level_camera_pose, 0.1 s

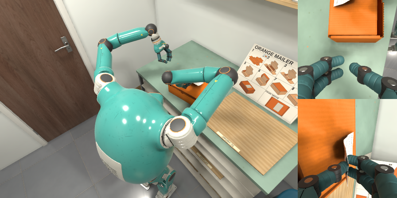R 163 839 840, 61 65 45, 46 -76 46, 0, tips 0 -6 144, 12 6 146, -12 4 146. L 26 788 1010, 36 92 -14, -70 17 -69, 8, tips 0 12 143, 12 -13 145, -12 -14 145. Base. Camera 979, -9 75 65, 99 12 0
R541710460561565545546424546000t500500500i500500500m500500500 L506697502536592486430517431008t500500500i500500500m500500500 B500500500

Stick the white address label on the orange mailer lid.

R539713458561565546546424546000t500525485i500477487m500476486 L510698501538591486430518431000t500492496i500506498m500506498
